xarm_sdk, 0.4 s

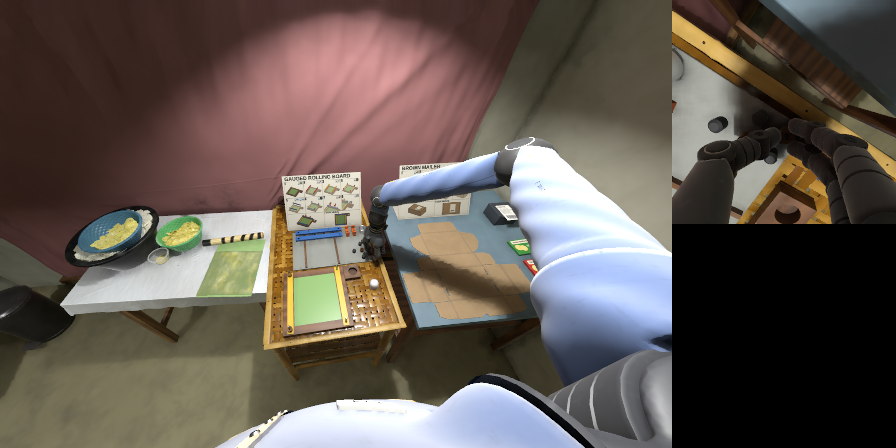R 775 -295 33, 1 0 -100, -87 -49 0, 7, tips 0 -15 176, 15 15 178, -15 14 177. Base. Camera 138 -20 937, 69 -11 -72, -16 -99 0
arm.set_servo_cartesian([775.1, -294.6, 33.3, -179.8, -0.4, -60.5])
arm.set_gripper_position(39)
arm.move_thumb(0.0, -15.1, 176.0)
arm.move_index(15.2, 14.6, 177.8)
arm.move_middle(-15.2, 14.2, 177.4)
base.move(0.0, 0.0, 0.0)

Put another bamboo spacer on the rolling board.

arm.set_servo_cartesian([769.3, -291.2, 88.1, -179.8, -0.4, -60.5])
arm.set_gripper_position(0)
arm.move_thumb(0.0, -11.0, 174.2)
arm.move_index(15.2, 11.0, 176.4)
arm.move_middle(-15.2, 11.0, 176.3)
